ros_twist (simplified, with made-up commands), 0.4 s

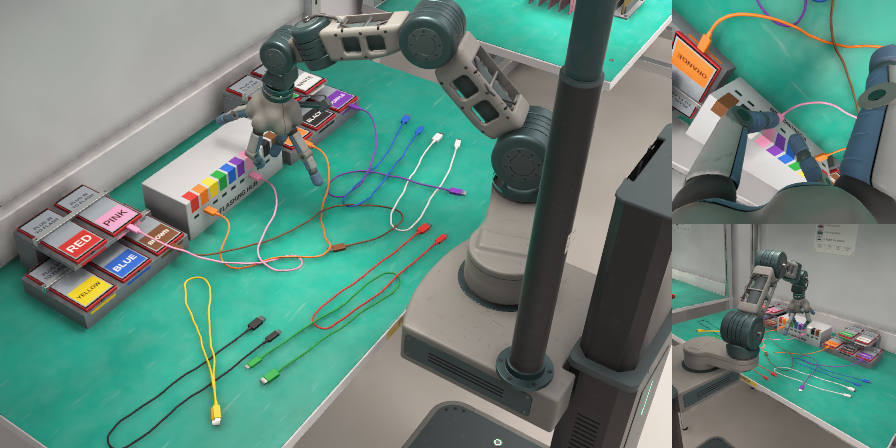R 613 -43 116, 20 0 -98, 0 100 0, 25, tips 0 -22 158, 124 0 138, 0 22 157, -124 0 138. Base. Camera -368 1107 1201, 44 -62 -64, -82 -58 0

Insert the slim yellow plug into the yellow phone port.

twist: {linear: {x: -0.002, y: 0.002, z: 0.001}, angular: {x: 0.01, y: 0.03, z: 0.00}}
gripper: {position: 0.025}
thumb: {thumb_x: 0.000, thumb_y: 0.000, thumb_z: 0.000}
index: {index_x: 0.000, index_y: 0.000, index_z: 0.000}
middle: {middle_x: 0.000, middle_y: 0.000, middle_z: 0.000}
ring: {ring_x: 0.000, ring_y: 0.000, ring_z: 0.000}
cmd_vel: {linear: {x: 0.000, y: 0.000}, angular: {z: 0.000}}
